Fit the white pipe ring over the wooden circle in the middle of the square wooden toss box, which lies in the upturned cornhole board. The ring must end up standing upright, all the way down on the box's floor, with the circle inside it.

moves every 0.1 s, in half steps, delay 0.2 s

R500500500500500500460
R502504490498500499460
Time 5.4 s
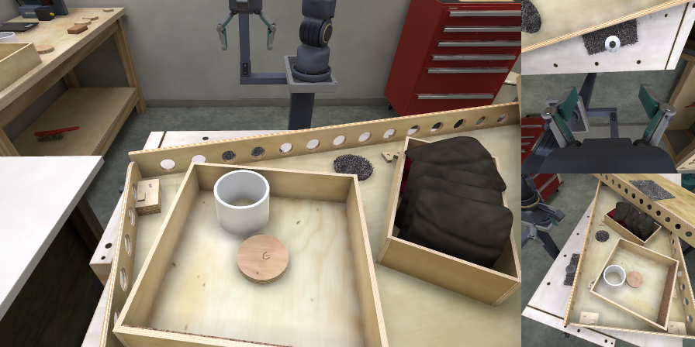C542 R492563434500600500400500498096e538489490

R505510472496500499460
R511518449493500500500
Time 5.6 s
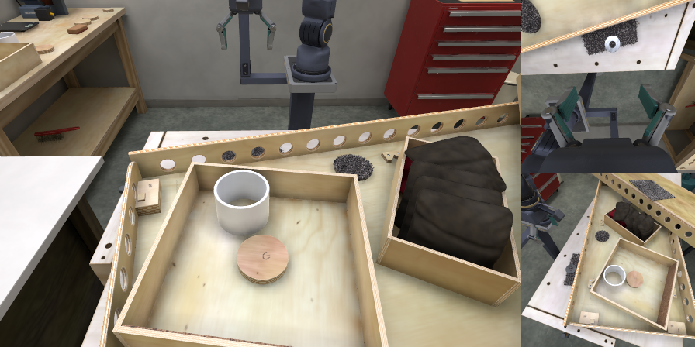C542 R492563433500600499400500498096e538489490

R513526429490500500500
R516530414490500500460
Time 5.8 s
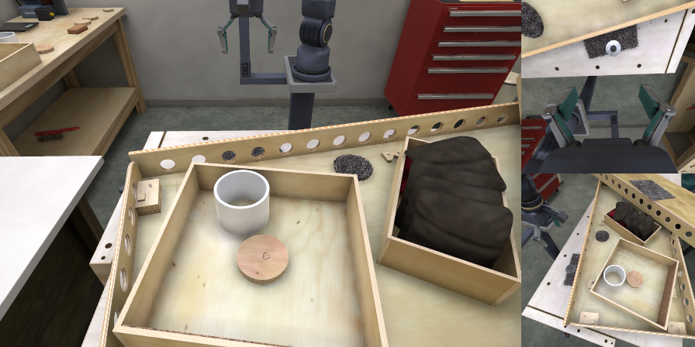C542 R493565428500600497400500498092e537490487

R517534405488500499460
R518536400487500501468
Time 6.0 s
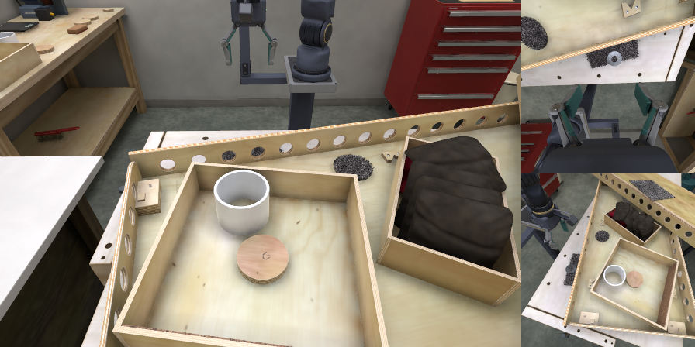C542 R496570416500600493400500498072e534491482

R519538399487500501500
R518540400487500501500
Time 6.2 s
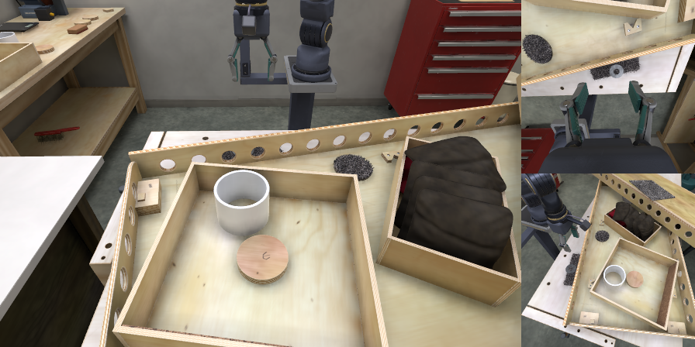C542 R498574405500599489400500498054e531492475

R519540403488500499500
R519542403487500498500
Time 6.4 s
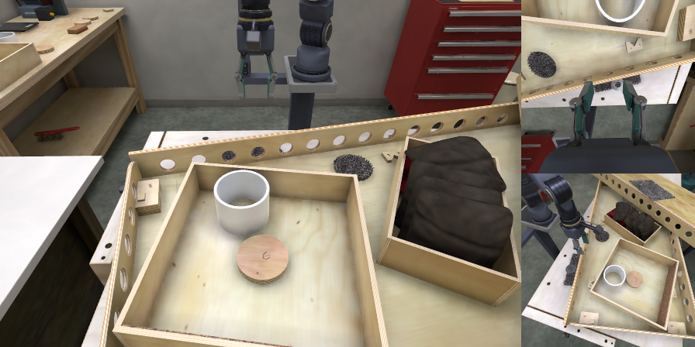C542 R499577396500599486400500498044e528495468

R517546405486500500500
R514548413487500501500
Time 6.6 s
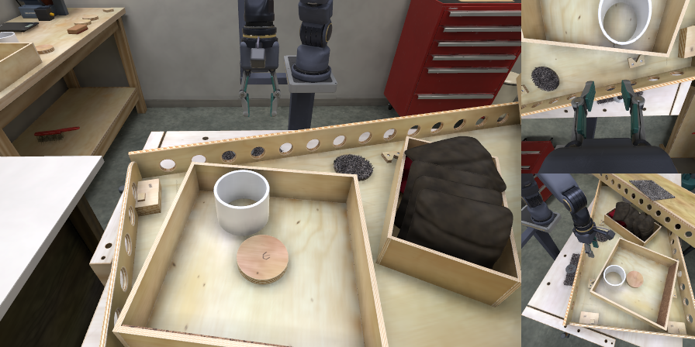C542 R501582386501598482400501498044e526499461

R513550421487500501500
R508546440488500499500
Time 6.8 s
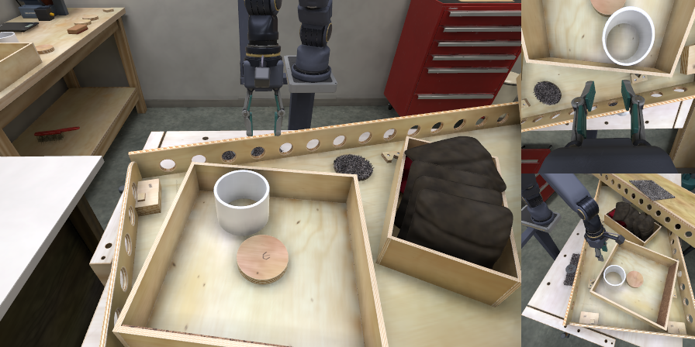C542 R503589374501597476400500498044e524503454

R505538462490500500500
R501524481
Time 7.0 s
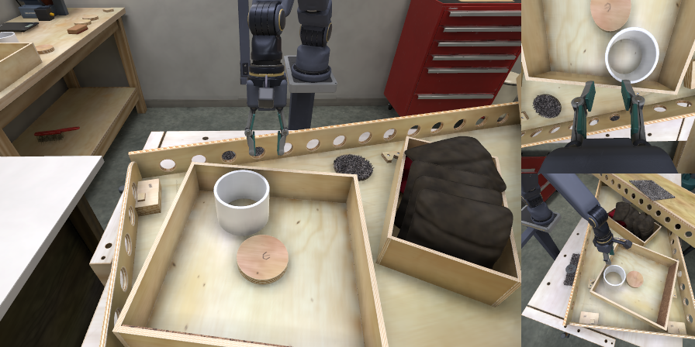C542 R504593369501596474400501498044e523507449

hold
hold
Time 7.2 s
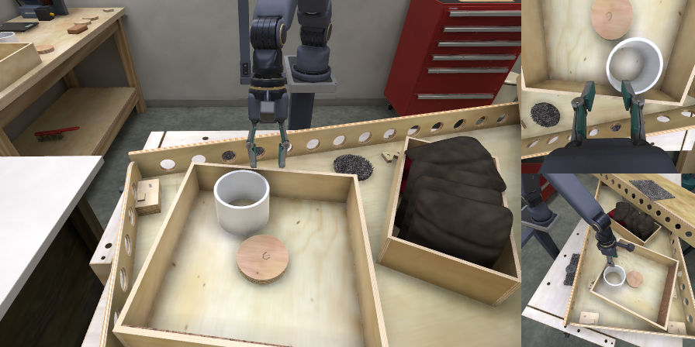C542 R504596366501596472400500498044e523508447

hold
R500500500
R501502498498500499489
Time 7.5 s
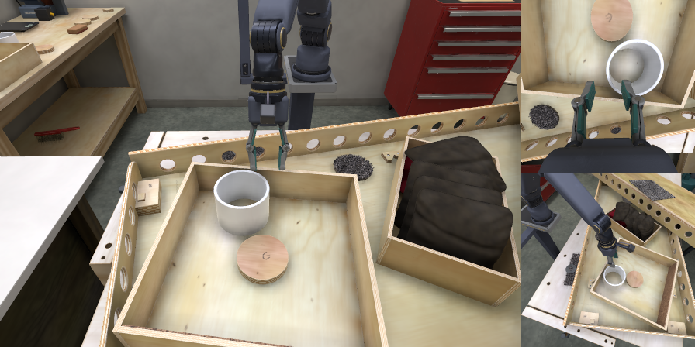C542 R504596366501596471400500498044e523508447

R501514496
R500526493500500500500
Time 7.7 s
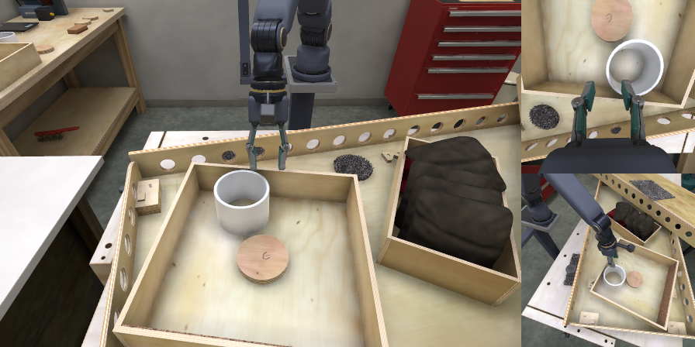C542 R504596366501596471400500498044e523508447

R501540488
R501552484
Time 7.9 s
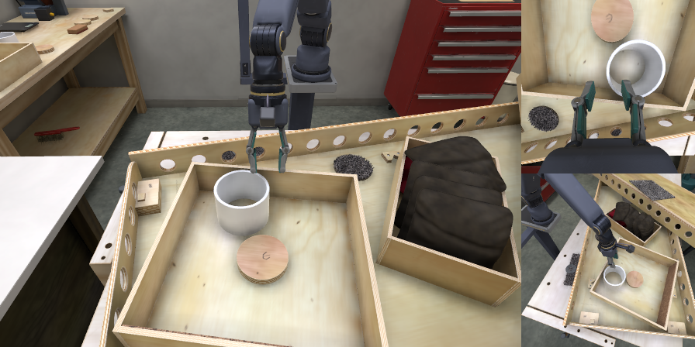C542 R504599365501596471400500498044e522510445

R500552483
R500546486
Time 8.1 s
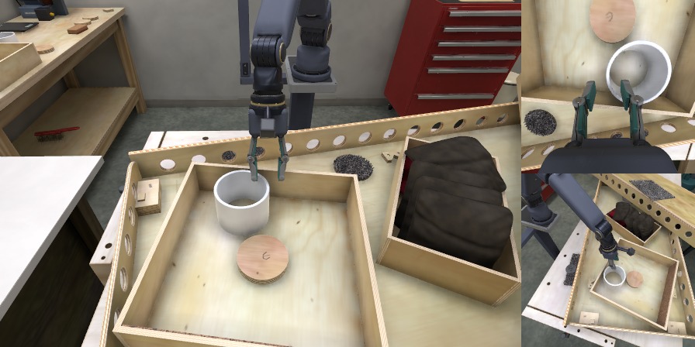C542 R504604363501596471400500498035e521513442

R501536488
R500524493
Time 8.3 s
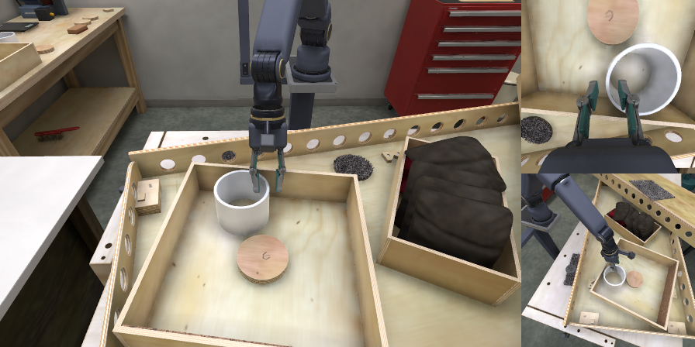C542 R504610362501596471400500498033e520516439

R499512497
hold
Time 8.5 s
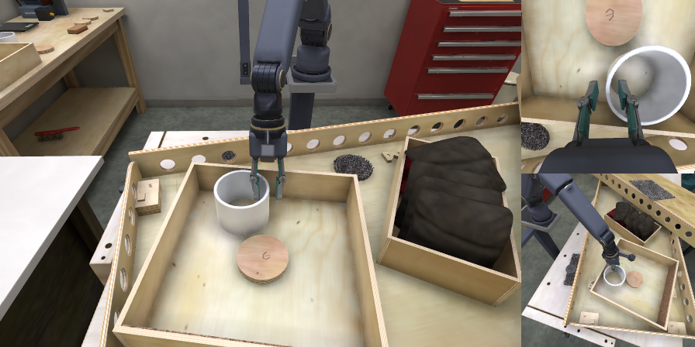C542 R504613361501596471400500498033e520518438

hold
R500498500500500500467
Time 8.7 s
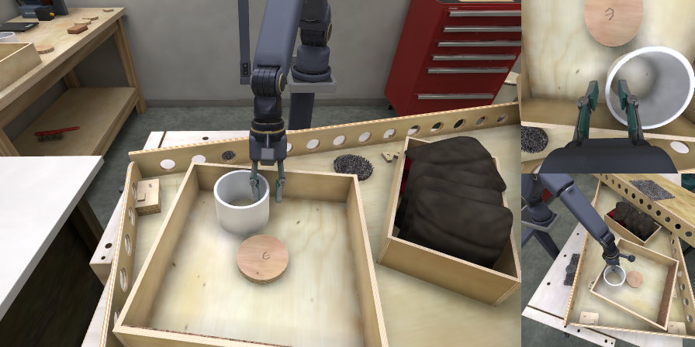C542 R504613361501596471400500498033e520518438

hold
R500500500
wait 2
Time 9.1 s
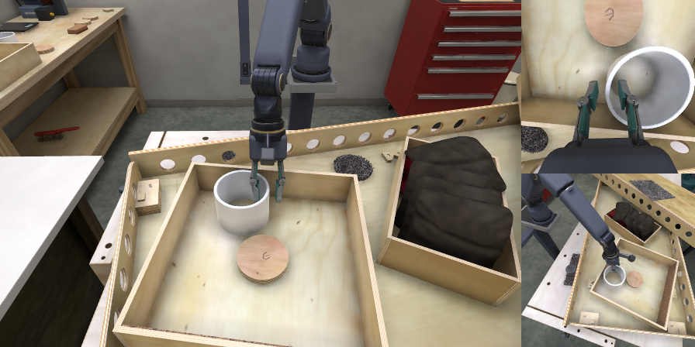C542 R504613361501596471400500498031e520518438

hold
hold
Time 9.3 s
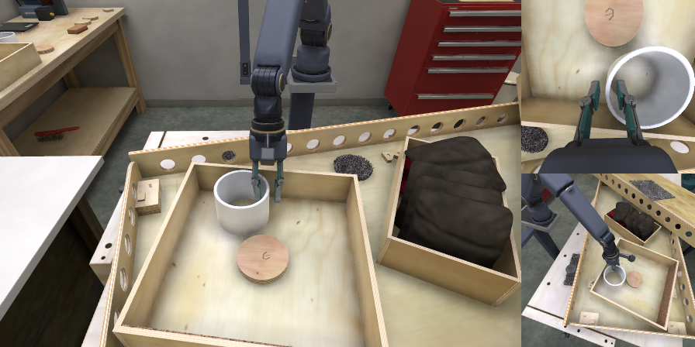C542 R504613361501596471400500498020e520518438

hold
hold
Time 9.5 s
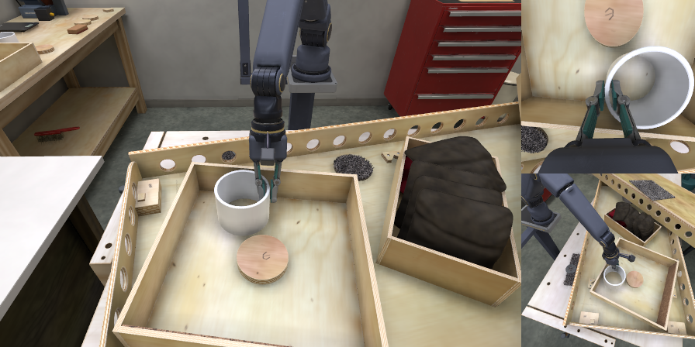C542 R504613361501596471400500498008e520518438

hold
hold
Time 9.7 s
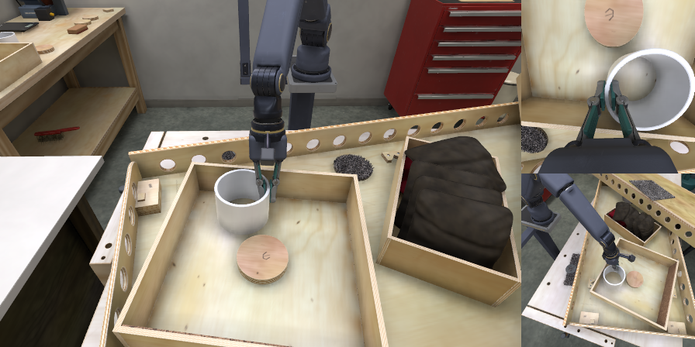C542 R504613361501596471400500498008e520518438

hold
R500484500
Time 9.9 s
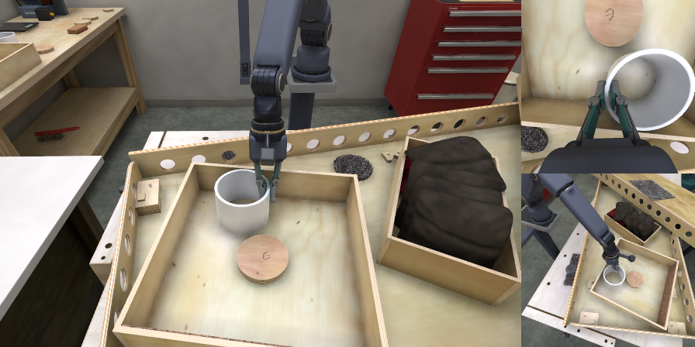C542 R504613361501596471400500498007e520518438

R501466498
R506448485
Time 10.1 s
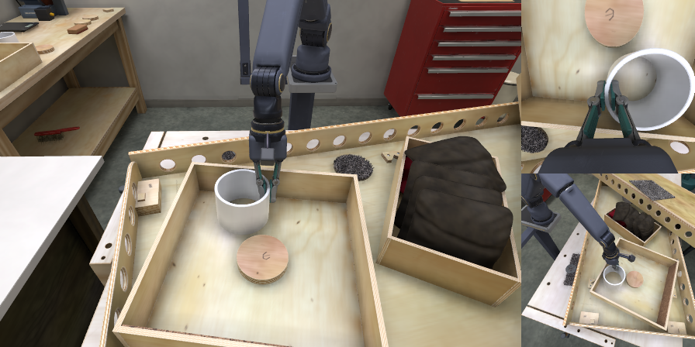C542 R504613361501596471400501498007e520517438

R511448466500500500500
R520464443
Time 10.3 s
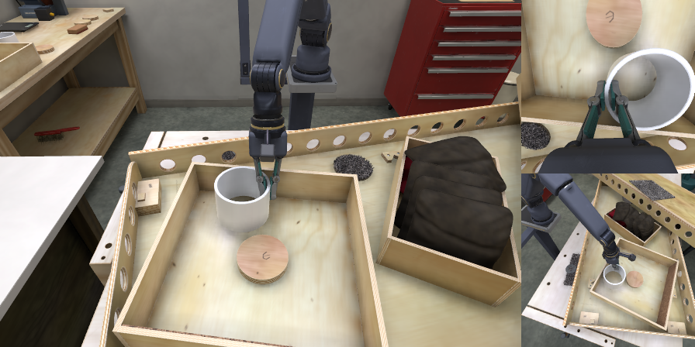C542 R505608360501596471400501498007e521516439

R526488423
R529500416500500500500
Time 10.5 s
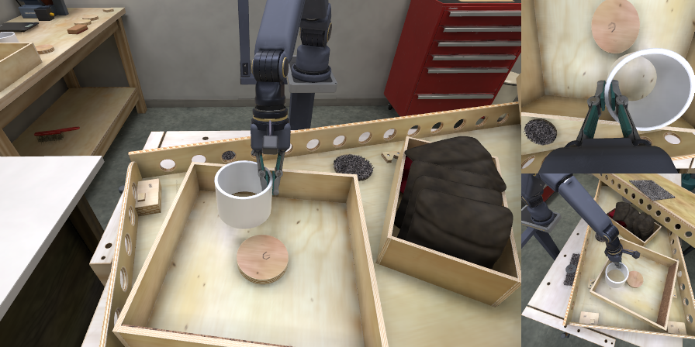C542 R506603356502596471400501498007e523519436

R530502418
R526506431
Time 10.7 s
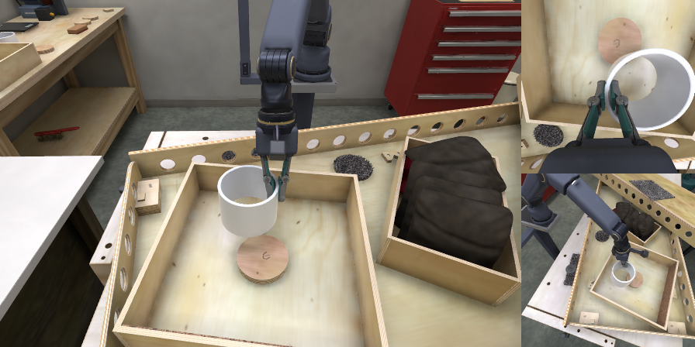C542 R509603347502596472400501498007e524526430

R518510447498500499500
R510514465
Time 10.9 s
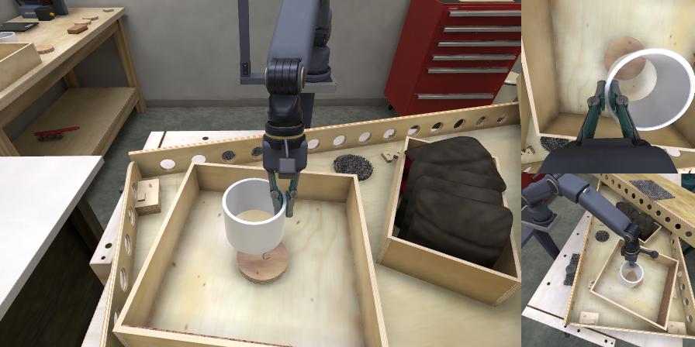C542 R513603338502596473400502498007e526536424

R505514482
R503508492
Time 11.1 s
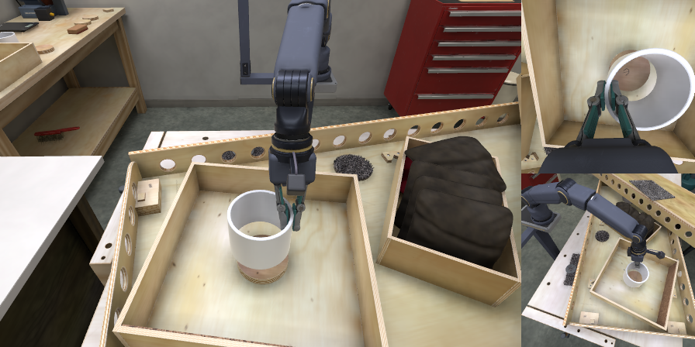C542 R514605332503596473400503498007e526543421

hold
hold
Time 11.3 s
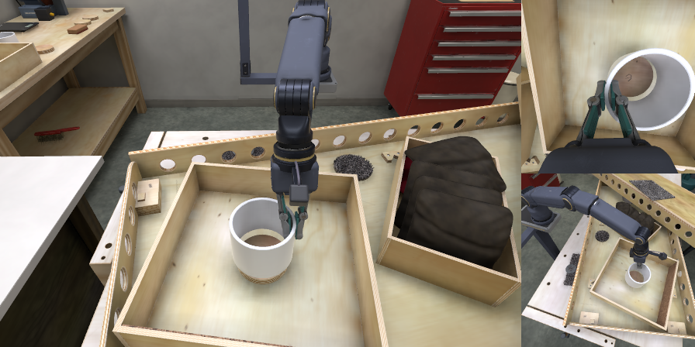C542 R515606332503596472400503498007e526544420

hold
hold
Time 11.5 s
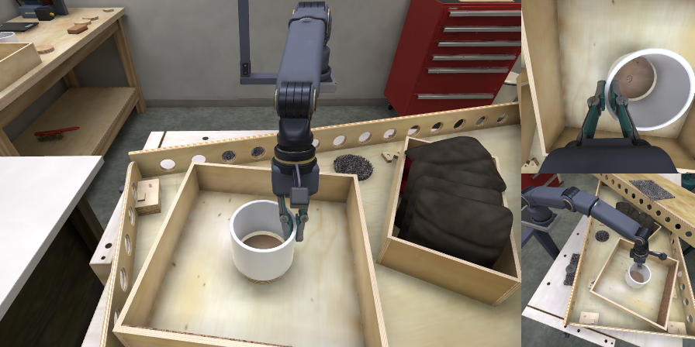C542 R515607331503596472400503498007e527544420

R499504497
R498510496
R499512497
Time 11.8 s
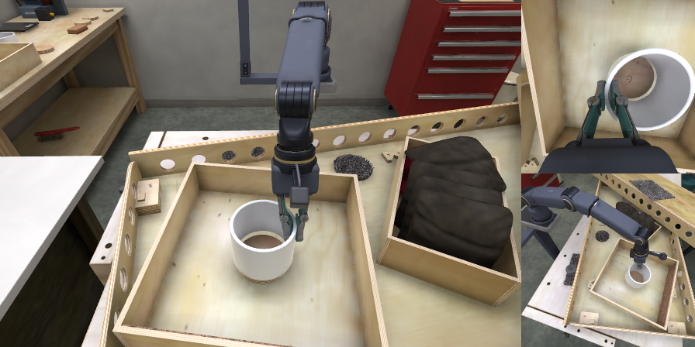C542 R515607331503596472400503498007e526545420

R498512499
R500516500
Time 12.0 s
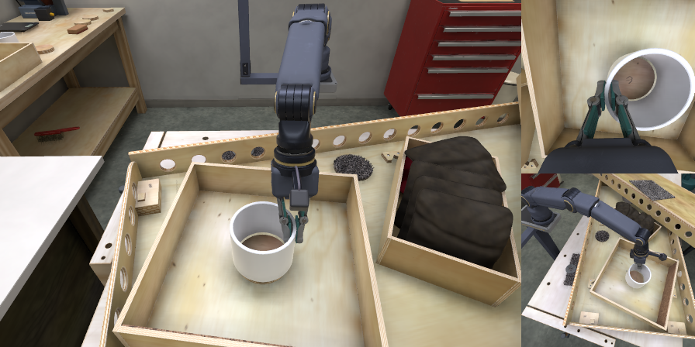C542 R515609331503596472400503498007e526546420

R500522500
R500516500
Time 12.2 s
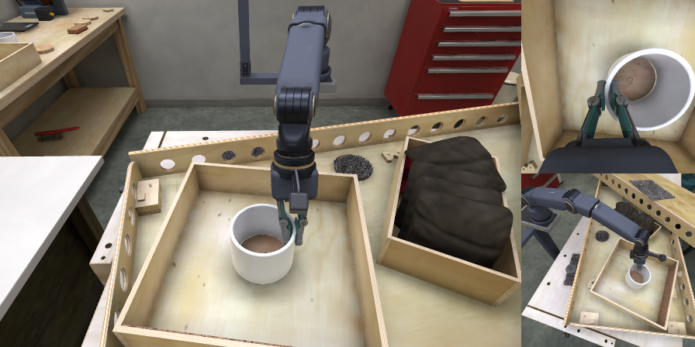C542 R515609331503596472400502498007e526547420

R498512499500500500500
hold
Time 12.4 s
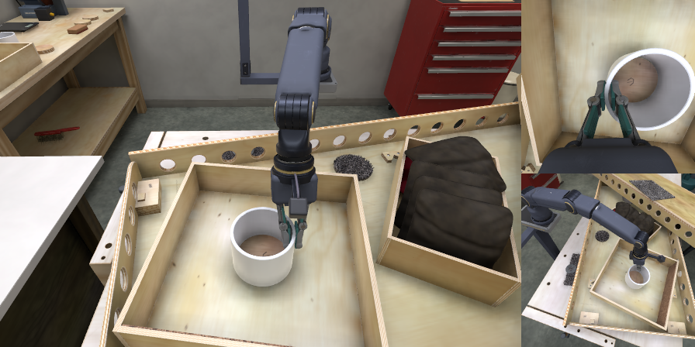C542 R515612331503596472400503498007e526547419

R500500500
hold
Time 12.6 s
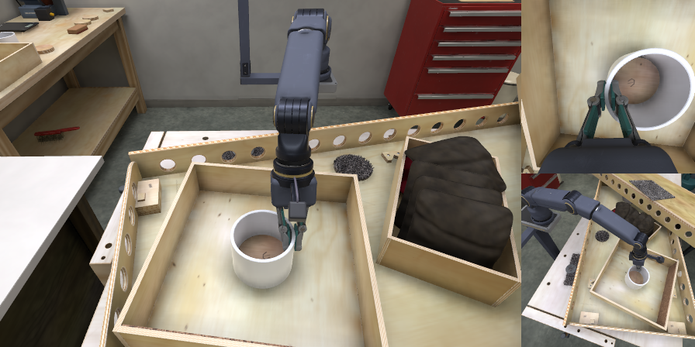C542 R514613331503596472400503498007e526548419

hold
R500502500501500498529
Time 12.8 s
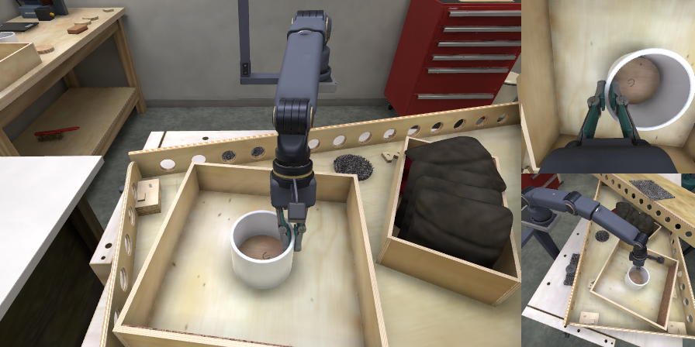C542 R514613331503596472400503498007e526548419

hold
hold
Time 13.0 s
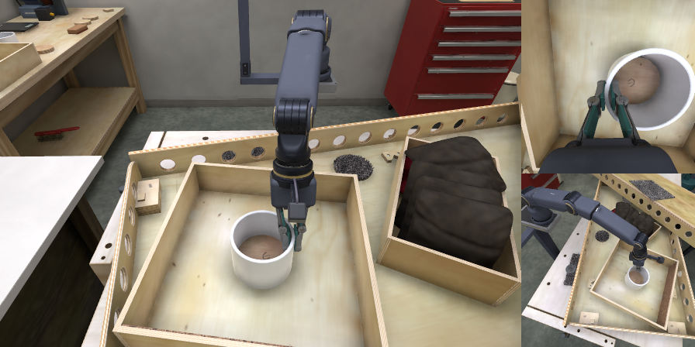C542 R514613331504596473400503498007e526549419

hold
hold
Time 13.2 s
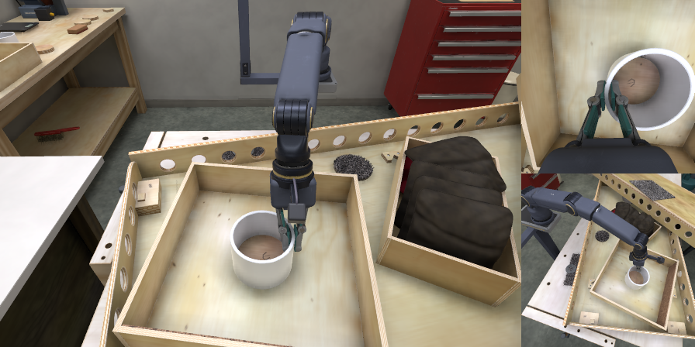C542 R514613331504596473400503498008e526549419

hold
hold
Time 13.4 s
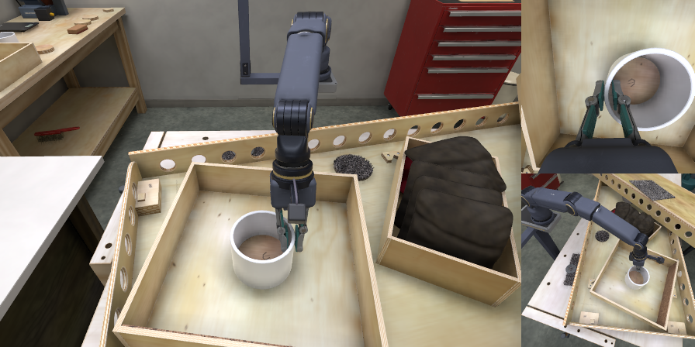C542 R514613331504596473400503498025e526549419

hold
hold
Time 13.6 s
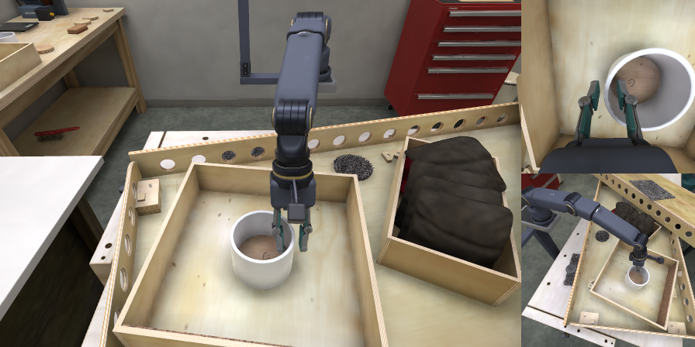C542 R514613331504596473400504498037e526549419

hold
R499492502500500500540
R498478506500500500540
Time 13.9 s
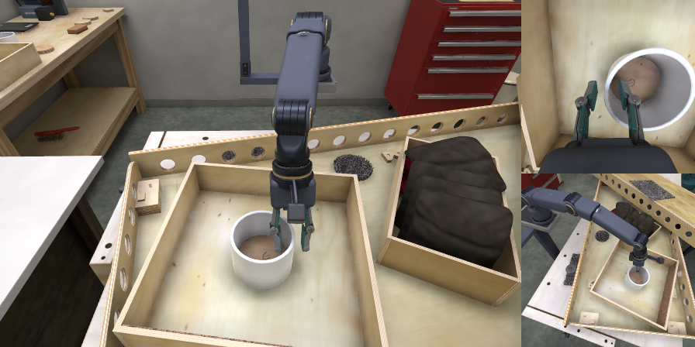C542 R514613331504596473400504498036e526549419

R499460512500500500540
R499442516500500500540
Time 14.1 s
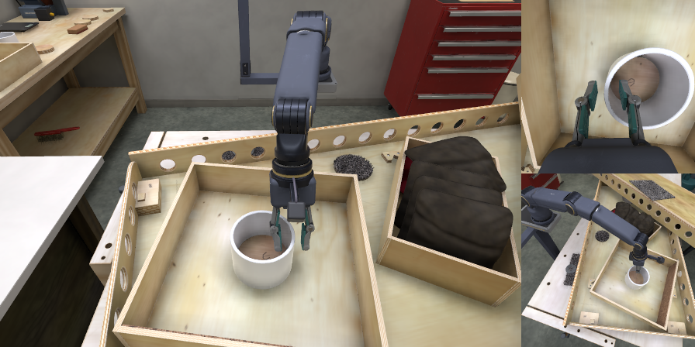C542 R514610332504596473400504498036e526547420

R497428525500500500540
R499420533500500500540
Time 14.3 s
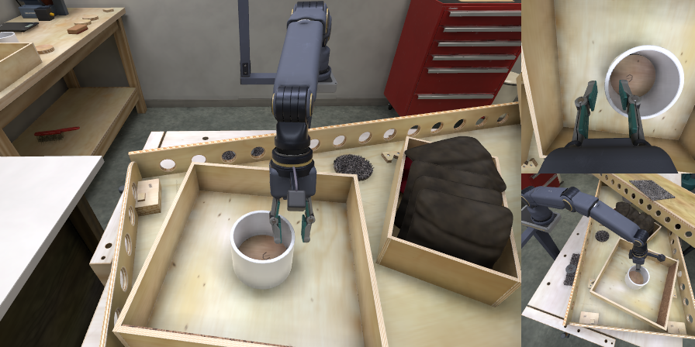C542 R514605333504596472400503498042e526541422

R501422540500500500540
R502434543500500500538
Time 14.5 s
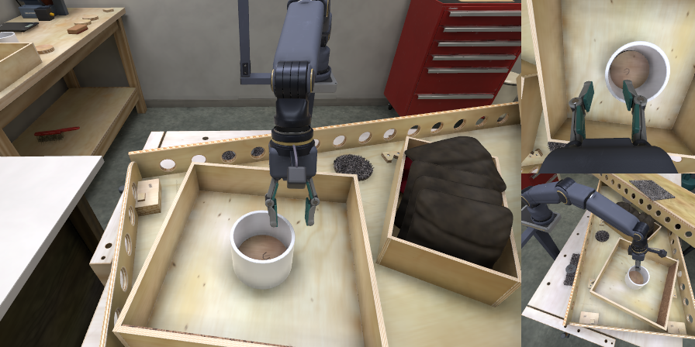C542 R514596337504596472400503498058e526533425

R501450537
R501466527
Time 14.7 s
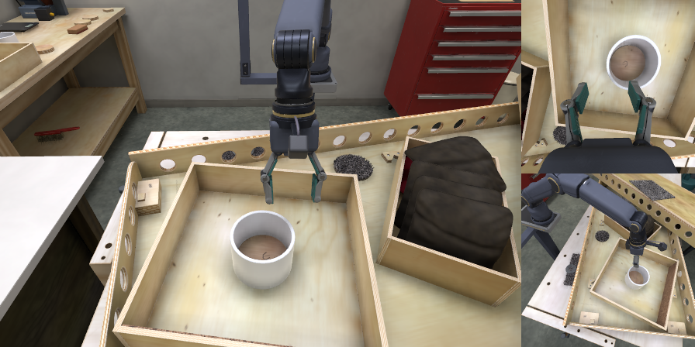C542 R514587343504596471400503498080e526525430

R500482517
R500492507
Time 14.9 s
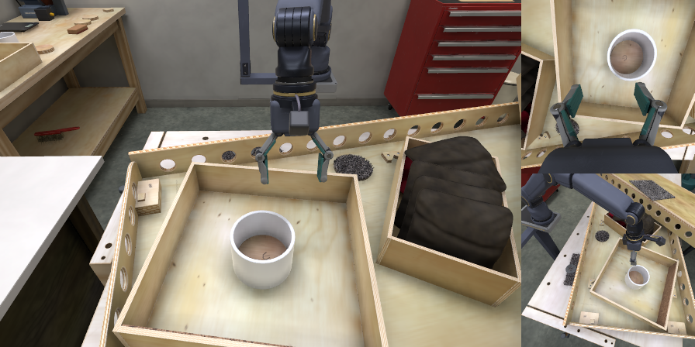C542 R514584345504596472400503498092e527520434

hold
hold
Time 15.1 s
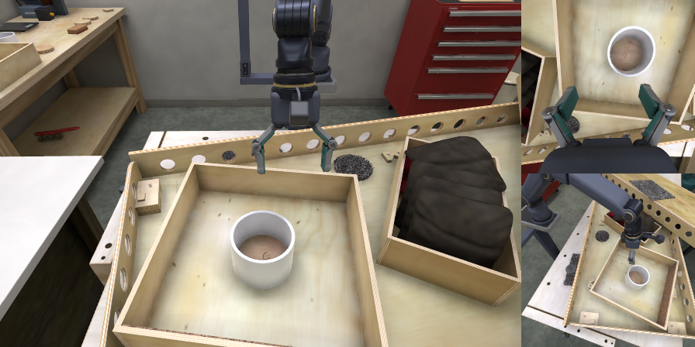C542 R514583346504596472400503498096e527519434

hold
hold
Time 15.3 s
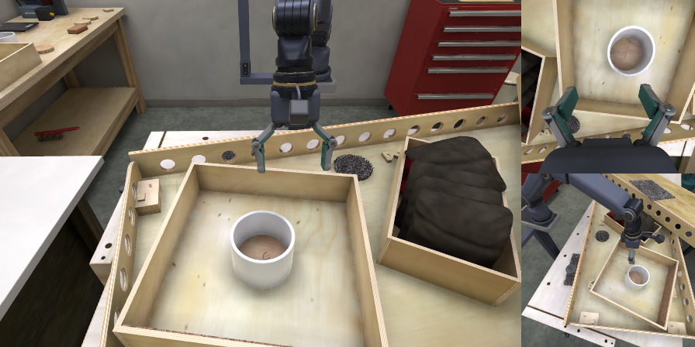C542 R514583346504596472400503498096e527519434

hold
hold
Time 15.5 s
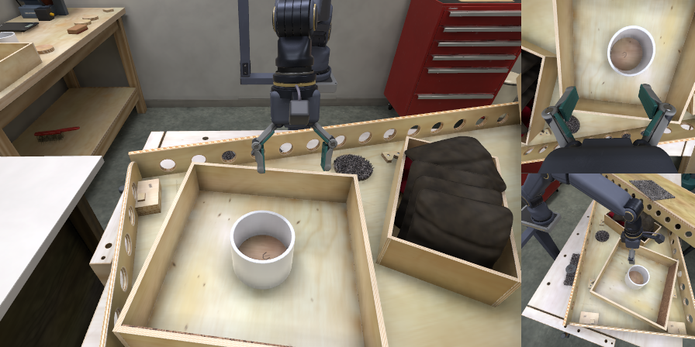C542 R514583346504596472400503498096e527519434

hold
hold
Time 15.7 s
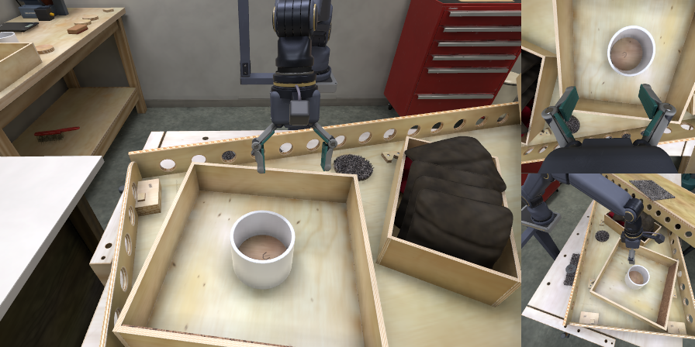C542 R514583346504596472400503498096e527519434

hold
hold
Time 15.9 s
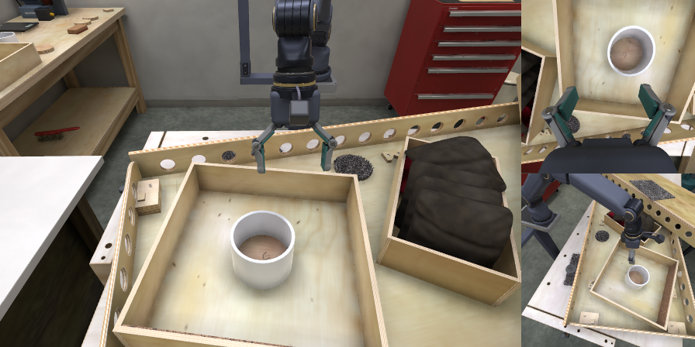C542 R514583346504596472400503498096e527519434

done
